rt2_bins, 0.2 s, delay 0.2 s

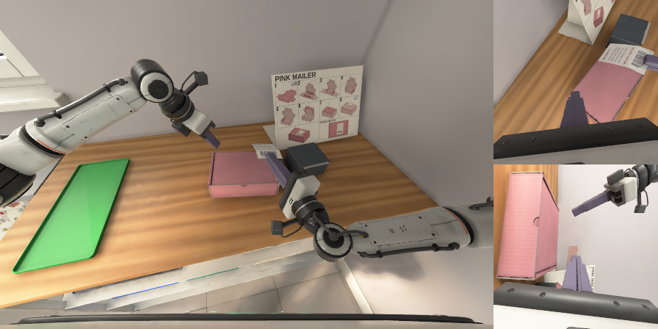R 491 -72 1004, 93 36 -4, 9 -10 99, 0. L 568 104 996, 34 -30 -89, -66 -75 0, 0. Base. Head 0 48. Camera 149 0 1356, 67 0 -74, 0 -100 0

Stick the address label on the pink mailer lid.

0 127 138 121 118 128 123 255 128 128 128 128 128 128 255 128 128 128 128 128
